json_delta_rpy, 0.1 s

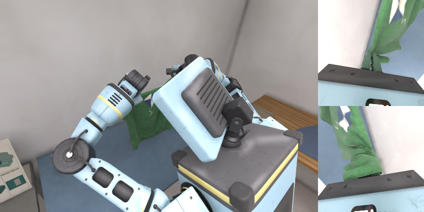R 544 -134 479, 64 9 -76, 77 -9 63, 2. L 544 122 477, 64 -12 -76, -77 -7 -64, 4. Base. Camera -68 412 911, 64 -51 -57, -61 -80 2

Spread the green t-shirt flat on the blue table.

{"right": {"grip": 0.00}, "left": {"grip": 0.05}, "base": {"forward": -1.1, "left": -8.9, "turn_left": 0.0}}
